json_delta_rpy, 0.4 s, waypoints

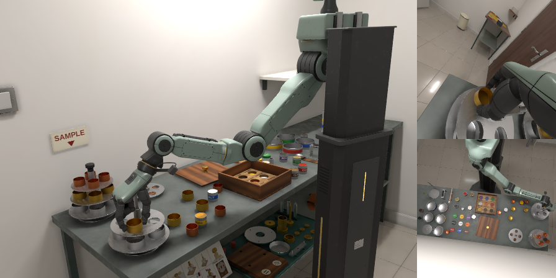R 29 767 106, 0 0 -100, -13 99 0, 27, tips 19 23 148, 20 86 150, 8 54 76, -14 52 68. Camera -949 967 657, 86 -42 -28, -44 -89 -4

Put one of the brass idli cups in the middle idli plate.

{"arm": {"position": {"x": -0.9, "y": -0.2, "z": -1.3}, "grip": 0.11, "thumb": {"thumb_x": 2.0, "thumb_y": 11.0, "thumb_z": -1.0}, "index": {"index_x": 1.6, "index_y": -10.5, "index_z": -1.7}, "middle": {"middle_x": 0.0, "middle_y": -0.8, "middle_z": 0.5}, "ring": {"ring_x": 0.0, "ring_y": 0.1, "ring_z": 0.0}}}
